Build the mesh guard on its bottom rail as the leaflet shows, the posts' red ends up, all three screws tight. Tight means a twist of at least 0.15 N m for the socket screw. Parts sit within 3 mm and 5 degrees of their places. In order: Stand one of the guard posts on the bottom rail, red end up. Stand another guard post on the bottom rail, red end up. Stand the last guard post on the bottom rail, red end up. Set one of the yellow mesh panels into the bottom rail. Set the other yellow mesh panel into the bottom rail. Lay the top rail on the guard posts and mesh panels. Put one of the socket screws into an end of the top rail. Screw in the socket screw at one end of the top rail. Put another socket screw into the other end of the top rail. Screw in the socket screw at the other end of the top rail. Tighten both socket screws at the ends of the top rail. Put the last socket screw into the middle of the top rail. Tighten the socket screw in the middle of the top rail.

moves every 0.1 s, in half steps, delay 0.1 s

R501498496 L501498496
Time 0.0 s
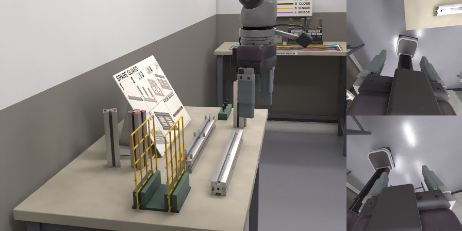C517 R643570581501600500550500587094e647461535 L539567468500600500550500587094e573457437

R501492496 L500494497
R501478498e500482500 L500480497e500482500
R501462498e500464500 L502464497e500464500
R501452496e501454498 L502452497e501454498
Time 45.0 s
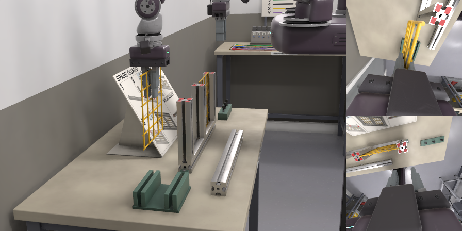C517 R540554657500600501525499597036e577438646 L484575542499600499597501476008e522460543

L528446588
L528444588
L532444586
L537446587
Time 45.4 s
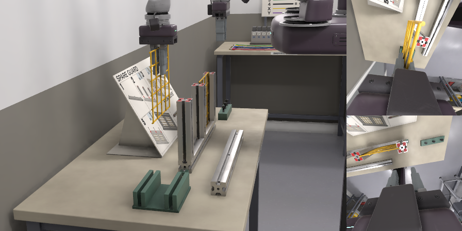C517 R540554657500600501525499597036e577438646 L489563561499600500597501476008e530451554

L545446583
L553444576
L559448564
L568454553
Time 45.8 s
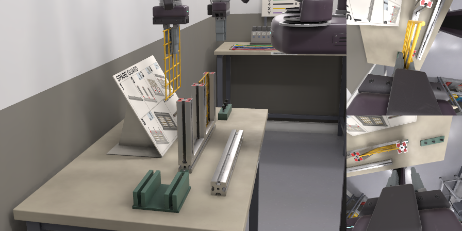C517 R540554657500600501525499597036e577438646 L498552578499600500597501476008e541443562

L563468539
L549488525
L532510514
L515526507501500498500
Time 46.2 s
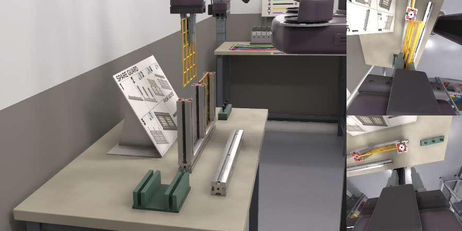C517 R541554657500600501525499597036e577438646 L510547586499600500597501476008e551437564

L503524502
hold
hold
hold
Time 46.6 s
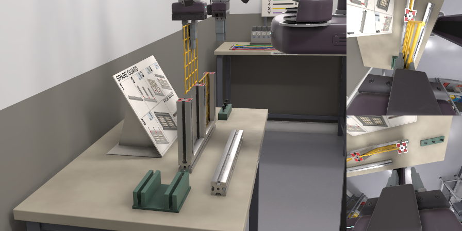C517 R540554657500600501525499597036e577438646 L510551587500600500597500476008e549439566

hold
L504498498
hold
L501502498
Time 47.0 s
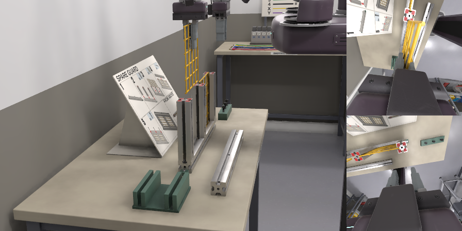C517 R541554657500600501525499597036e577438646 L511551586500600500597500476008e550439566

L503506500
L504508498
L504508498
L504508498
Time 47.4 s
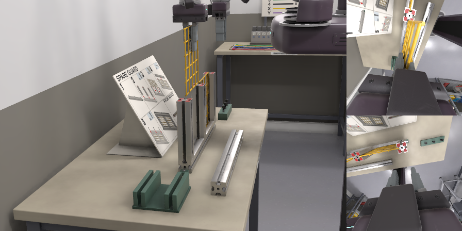C517 R540554657500600501525499597036e577438646 L511553586500600500597500476008e549440566

L503508500
L501510498
L501506498
hold
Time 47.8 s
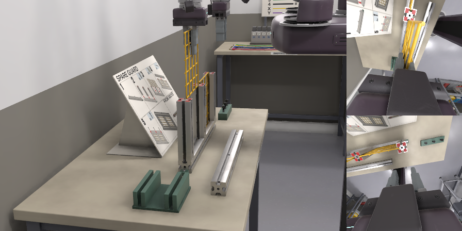C517 R540554657500600501525499597036e577438646 L511556586500600501597500476008e547441567

hold
hold
hold
hold
L502498497
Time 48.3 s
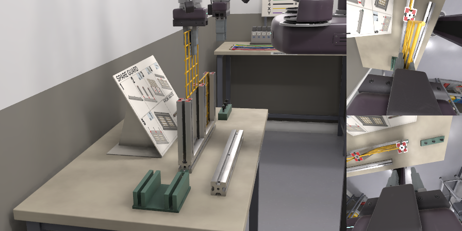C517 R541554657500600501525499597036e577438646 L511556586500600500597500476008e547441567

hold
hold
L504512498
L503528500
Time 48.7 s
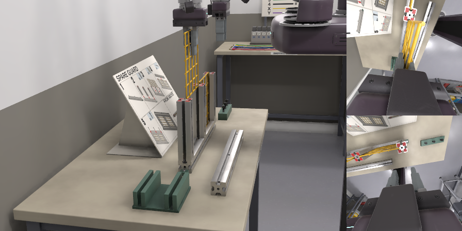C517 R540554657500600501525499597036e577438646 L511556586500600501597500476008e547441567

L503548500
L503564500
L501574498
L503576500
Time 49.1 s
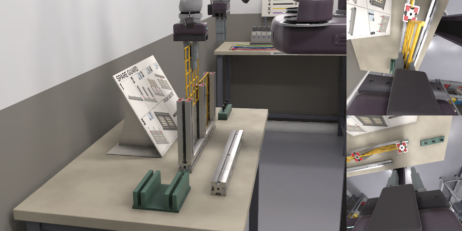C517 R540554657500600501525499597036e577438646 L511568586500600500597500476008e541447570

L504576498
L504576498
L504574498
L503568500
